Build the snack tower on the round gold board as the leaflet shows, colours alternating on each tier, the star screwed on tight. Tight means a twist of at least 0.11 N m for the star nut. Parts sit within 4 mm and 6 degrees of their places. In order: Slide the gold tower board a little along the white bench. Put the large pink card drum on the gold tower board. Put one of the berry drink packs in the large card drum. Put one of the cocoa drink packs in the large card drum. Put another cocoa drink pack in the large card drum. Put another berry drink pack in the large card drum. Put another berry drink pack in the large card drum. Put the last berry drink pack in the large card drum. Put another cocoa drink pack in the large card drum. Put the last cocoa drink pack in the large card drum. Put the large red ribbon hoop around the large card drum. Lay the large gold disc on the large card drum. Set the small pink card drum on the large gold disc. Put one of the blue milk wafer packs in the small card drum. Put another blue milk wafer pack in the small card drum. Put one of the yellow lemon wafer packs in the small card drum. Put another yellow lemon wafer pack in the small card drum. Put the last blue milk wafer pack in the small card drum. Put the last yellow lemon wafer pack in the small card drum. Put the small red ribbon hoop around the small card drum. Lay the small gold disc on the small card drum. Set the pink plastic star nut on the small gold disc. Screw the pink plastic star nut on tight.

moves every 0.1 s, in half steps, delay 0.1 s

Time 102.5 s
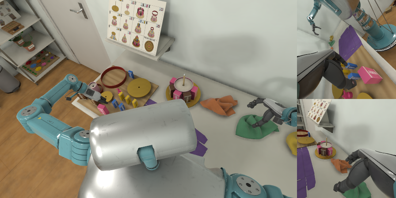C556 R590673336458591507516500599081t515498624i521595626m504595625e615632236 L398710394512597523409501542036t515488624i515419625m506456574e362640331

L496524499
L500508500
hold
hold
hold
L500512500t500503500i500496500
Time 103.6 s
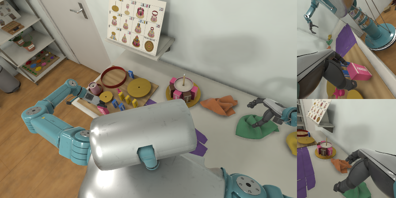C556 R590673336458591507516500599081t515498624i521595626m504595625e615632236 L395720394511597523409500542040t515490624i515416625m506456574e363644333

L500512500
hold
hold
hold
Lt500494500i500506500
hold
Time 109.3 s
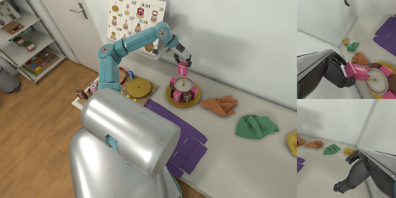C556 R586673247476591535582500557081t515498624i521595626m504595625e532631160 L527667416515597521418500558027t515482624i515426625m506455563e434637411

hold
hold
L508484512
L518472528
L533496551
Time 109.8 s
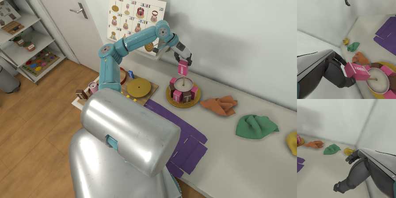C556 R586673247476591535582500557081t515498624i521595626m504595625e532632160 L527666417515597521418500558027t515482624i515426625m506455563e435637411

L546530570
L551548579
L551554579501498498500
L540570564
L529586547
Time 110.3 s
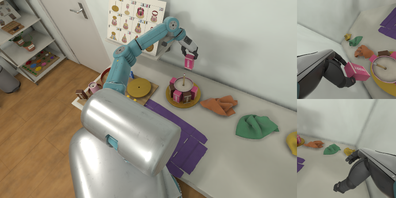C556 R587673247476591535582500557081t515498624i521595626m504595625e532632160 L540674436515597520418501557027t515482624i515426625m506455563e452641411

L515590526
L506584508
L500562500
L498538499t503480496
L498516499
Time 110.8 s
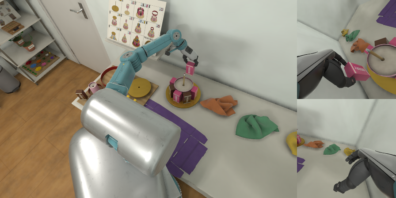C556 R586673247476591535582500557081t515498624i521595626m504595625e532632160 L542694441515597521418500557027t515482624i515426625m506455563e458649409

L500504500
hold
hold
hold
L503518500498504506500
L503538500495506509500e532504493
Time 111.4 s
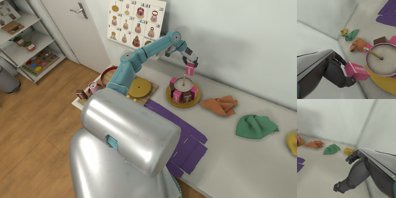C556 R587673247476591535582500557081t515498624i521595626m504595625e532632160 L542696441515597521418500557027t517482624i515425625m506455563e458650409

L504556498e525512492
L502564501
L500570500
L498568499
L500560497
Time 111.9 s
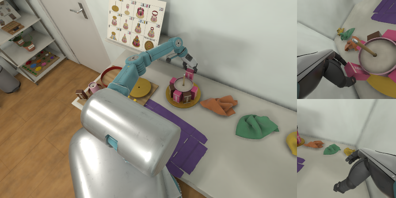C556 R586673247476591535582500557081t515498624i521595626m504595625e532631160 L543710441512598518420499559027t517482624i515425625m506455563e464654407

L498546496t500480496
L495528493
L494512492
L495504493503500500500
L498502496
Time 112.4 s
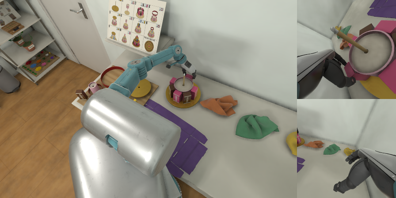C556 R587673247476591535582500557081t515498624i521595626m504595625e532632160 L542721439512598519420498559027t516481624i515425625m506455563e464659405

L498502499
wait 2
Lt501490499i501510499
Lt501500500i500501500
Lt500501500i500499500
Lt500501500i500499500
Lt500502500i500498500
Lt500502500i500498500
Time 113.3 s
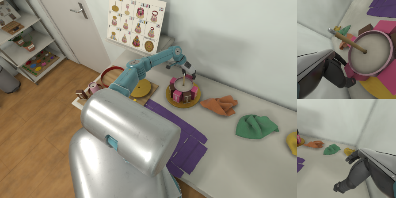C556 R586673247476591535582500557081t515498624i521595626m504595625e532632160 L542721439512597520420498559030t515484624i515423625m506455563e463659405

Lt500504500i500496500m500501504
Lt500503500m500501506
Lm500500506
Lm500500506
R497500513 L500494500m500500505
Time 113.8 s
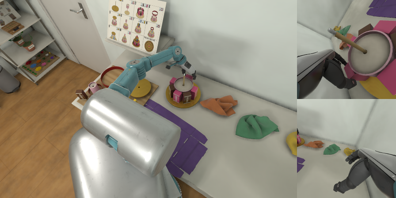C556 R586673247476591535582500557081t515498624i521595626m504595625e532632160 L542721439512597520420498559035t515487624i515419625m506456568e463659405

R494500539 L500482503m500501504
R489500566500498500500 L500470503500498500500
R485500587 L496466499498492499500
R481500598500498500500 L483470496496480499500m500500501
R480502603500496500500 L465482495491462498500
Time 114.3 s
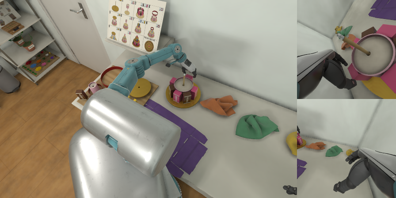C556 R584673260476590535582500558081t515498624i521595626m504595625e540638166 L541716439512597520418498557035t515488624i515419625m506457574e460657406

R480502603 L455490491488448495500e409474516
R480500603500498500500 L451492488487442494500
R481500601500498500500 L450492485485442496500
R483502602e554524592 L450492485485444496500
R482500597501498498500 L451492488485442496500
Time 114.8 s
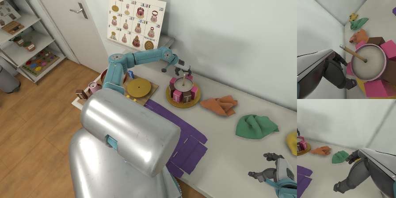C556 R579673287474590534580501560081t515498624i521595626m504595625e558649186 L530713436507599515401504516035t515488624i515419625m506457574e439650410

R485500584501498498500 L451492488485442496500
R487500562500498500500 L451492488487442497500
R492500540500498500500 L451492488487442497500
R496500523 L451492488487442494500
L451492488485442496500
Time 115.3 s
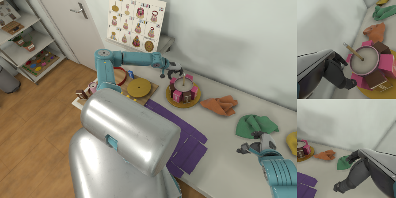C556 R575674307474591533579500561081t515498624i521595626m504595625e566652205 L516711433505600506407507463035t515488624i515419625m506457574e424640408

L454492490487440497500
L460492492487440497500
L465494495487442497500
L467496496487442497500
L459494500489442494500
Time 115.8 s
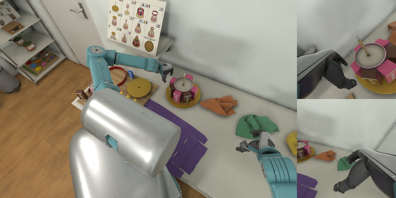C556 R575673308474590534579500561081t515498624i521595626m504595625e566653206 L505708430507600498439503420035t515488624i515419625m506457574e418634407

L445492504494442492500
L434490510498442490500
L431490521499442489500
L434490526499442489500
L441492527499442489500
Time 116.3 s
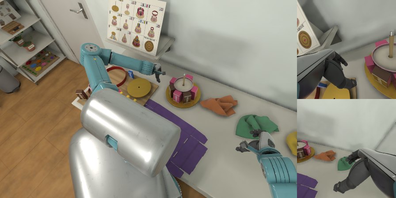C556 R575673308474590534579500561081t515498624i521595626m504595625e566653206 L490706432517598499489501401035t515488624i515419625m506457574e413627404

L451494524500446490500
L462500521499452492500
L473512514499466494500
L485526508500484497500
L493526505
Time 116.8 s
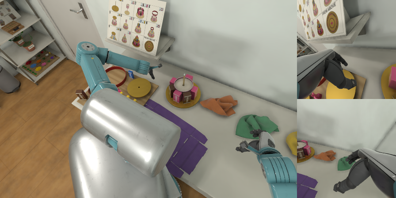C556 R575674308474590534579500561081t515498624i521595626m504595625e566653206 L479706438525597508533499406035t515488624i515419625m506457574e411625403

L497514500
hold
hold
hold
B500499503
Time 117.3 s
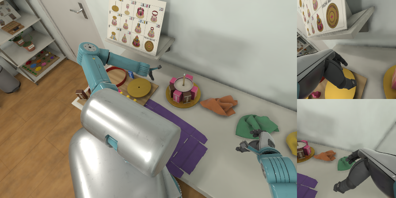C556 R575673308474590534579500561081t515498624i521595626m504595625e566653206 L478709438525596508535499406035t515488624i515419625m506457574e412626404

B500498512
B500497524
B500495537
B500493548
B501492556
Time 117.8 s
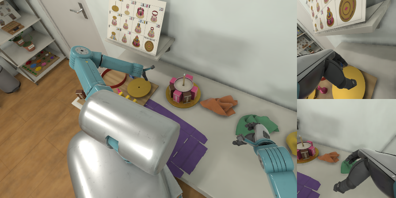C556 R572673317471590531573500568081t515498624i521595626m504595625e571653213 L464709438524597511543499410035t515488624i515419625m506457574e404626399

B501491563
B501490569
B501490573
B501490574
B500490572
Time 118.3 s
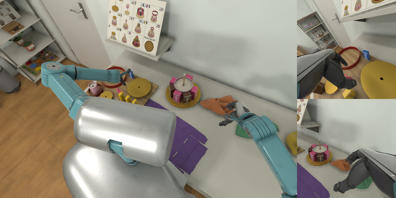C556 R561673340464590522553500585081t515498624i521595626m504595625e586653239 L424709429521596517565499424035t515488624i515419625m506457574e377626377

B500491568
B501491562
B501492555
B500494545
B500495534
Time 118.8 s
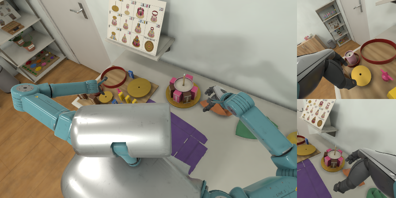C556 R545674359459590513531500595081t515498624i521595626m504595625e594653268 L391709413516596521581499442035t515488624i515419625m506457574e357626349

B500497522
B500499510
hold
hold
hold
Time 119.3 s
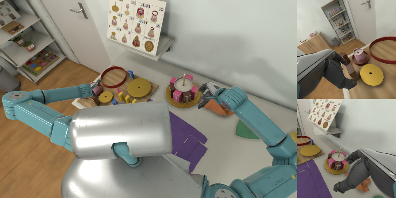C556 R540673363459590511525500597081t515498624i521595626m504595625e595653277 L383709408515596522585499447035t515488624i515419625m506457574e352626340

hold
L482514516t500504500i500496500
L465526533
L463528535t500503500
L471522525
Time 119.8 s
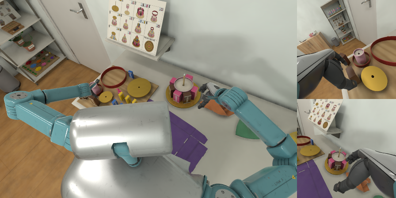C556 R540673363459590511525500597081t515498624i521595626m504595625e595653277 L379713412515597522585499447040t515491624i515416625m506457574e353627341

L484512513
hold
hold
L500500500
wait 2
L499512502500498503500
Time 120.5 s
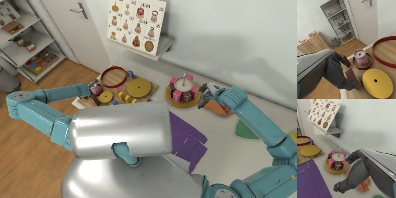C556 R540674363459590511525500597081t515498624i521595626m504595625e595653277 L376715414515597522585499447041t515491624i515415625m506457574e353629342

L499524502
L502528501
L500524500
L500522500
L500518500
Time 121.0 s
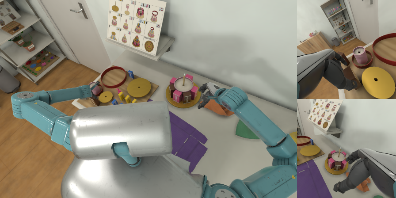C556 R540673363459590511525500597081t515498624i521595626m504595625e595653277 L376721415513597522585500447041t515491624i515415625m506457574e354632344

L500512500
L500504500
hold
hold
Lt500494500i500505500
hold
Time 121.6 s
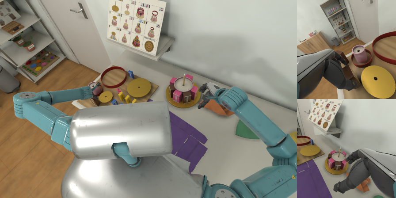C556 R540673363459590511525500597081t515498624i521595626m504595625e595653277 L376723415513597522585500447040t515491624i515416625m506457574e355633345

Li500505500
Lt500496500i500505500
Li500505500
Lt500497500i500505500
Lt500501500i500505500
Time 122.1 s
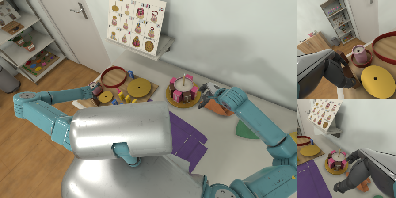C556 R540673363459590511525500597081t515498624i521595626m504595625e595653277 L376723415513597522585500447030t515485624i515424625m506457574e355633345

Lt500499500i500501500
Lt501491499i501508499m500500498
Lt502483497i502514497m500500497
Lt502479496i502519495m500500497
Lm500500497
L500486500t501479496i502520495m500500497
L500460500m500500497
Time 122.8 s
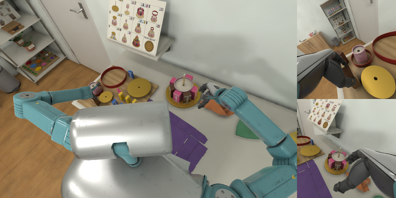C556 R540674363459590511525500597081t515498624i521595626m504595625e595653277 L376722415513597522585500447027t515483624i515427625m506457570e355633345

L508432499500502500500m500500497
L524414499500504500500
L550416500500508500500m500500497
L577436498500514500500
L595460498498518499500m500500497
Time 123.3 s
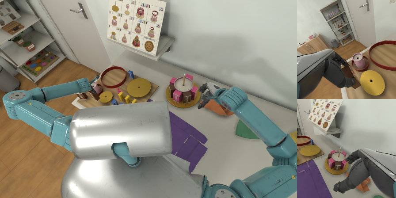C556 R540673363459590511525500597081t515498624i521595626m504595625e595653277 L383704415514597522583501444027t515483624i515427625m506456566e353626341

L605478499498516499500
L608486498500514500500
L609490500500514500500t502479496m500499499
L609488500500516500500
L608488498500516500500
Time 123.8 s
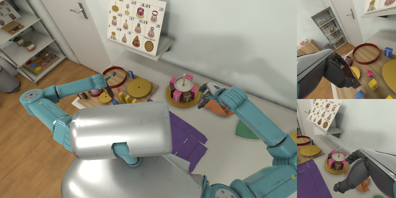C556 R540674363459591511525500597081t515498624i521595626m504595625e595653277 L411699414517597519574500432027t515483624i515427625m506456563e358638350

L608488498500514500500e559554554
L609488497500514500500
L609488497500516500500
L608488498500516500500
L608488498501516498500
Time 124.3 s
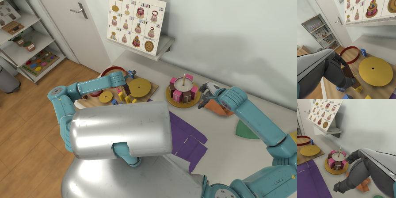C556 R540674363459591511525500597081t515498624i521595626m504595625e595653277 L441695414519597516563500423027t515483624i515427625m506456563e375653364

L609488497501516498500
L609488497500516500500e590516536
L608488498500516500500
L606488497501516498500
L606488497501516498500
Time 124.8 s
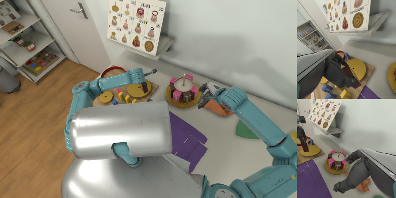C556 R540673363459591511525500597081t515498624i521595626m504595625e595653277 L470692413522597513551500414027t515483624i515427625m506455563e399659375

L597488499500514500500
L579490498500512500500
L555492499501510498500e545492506
L533496498e523492504
L514496499
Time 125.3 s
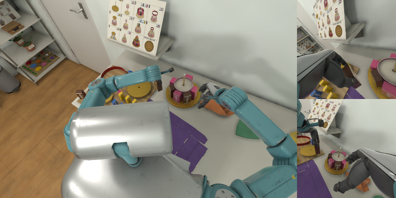C556 R540674363459591511525500597081t515498624i521595626m504595625e595653277 L491690413523597511542501409027t515483624i515427625m506456563e418660378

hold
hold
hold
L500500500 B501499495
B502497481
B504493464
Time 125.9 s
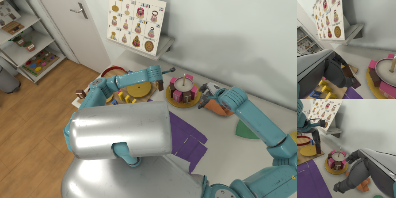C556 R541673363459591511526500597081t515498624i521595626m504595625e595653276 L492690413524597511541500409027t515483624i515427625m506455563e420659378

B505490450
B506489443
B506490445
B505492454
B503494469
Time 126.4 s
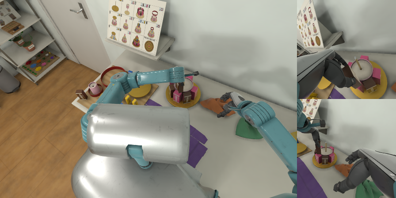C556 R563674347462590518543500590081t515498624i521595626m504595625e601653252 L525690405525597507524501403027t515483624i515427625m506455563e448659385

B501498487
hold
hold
hold
hold
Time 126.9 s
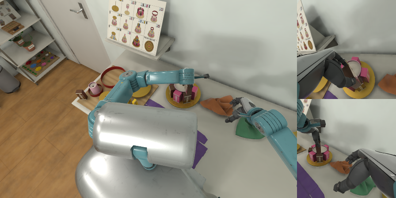C556 R569673342463590520548500588081t515498624i521595626m504595625e601653245 L534690402525597505518500402027t515483624i515427625m506455563e456659386

L518500522
L533500548
L552500569
L561500579
L562504582500502500500
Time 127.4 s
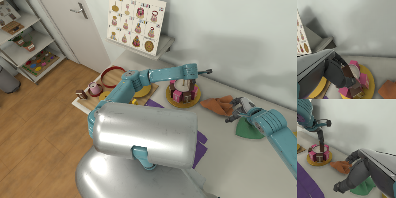C556 R569674342463591520548500588081t515498624i521595626m504595625e601653245 L540690411525597505518500402027t515483624i515427625m506455563e461658385

L555508574e558474483
L537520549e538486485
L516528521
L503520505
hold
